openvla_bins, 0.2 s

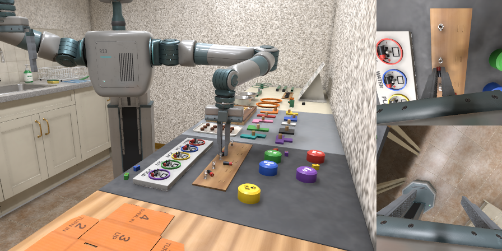R -600 -196 958, 0 96 27, -100 0 0, 128. L 126 94 1009, 0 96 27, 97 7 -25, 11. Base. Camera 387, 0 -96 -27

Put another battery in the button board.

128 128 128 128 128 128 255 127 118 125 129 137 131 0 128 128 128
